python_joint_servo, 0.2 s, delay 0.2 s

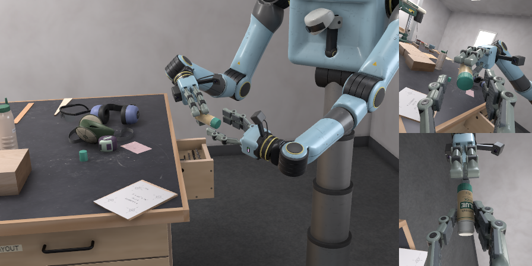R joints 19 13 98 66 -71 52, 574 -141 255, 52 77 -38, 37 20 91, 26. L joints 42 -10 33 97 -84 96, 572 -86 246, 2 -98 21, -93 6 35, 59. Torso joints 630. Camera 1586 677 685, -73 -59 -34, -62 78 -2
right.servo_j([0.336, 0.230, 1.702, 1.157, -1.248, 0.899])
right.gripper.move(0.026)
left.servo_j([0.741, -0.166, 0.581, 1.692, -1.470, 1.668])
left.gripper.move(0.059)
torso.move(0.630)

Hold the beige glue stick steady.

right.servo_j([0.336, 0.231, 1.702, 1.158, -1.248, 0.899])
right.gripper.move(0.000)
left.servo_j([0.758, -0.202, 0.555, 1.677, -1.438, 1.656])
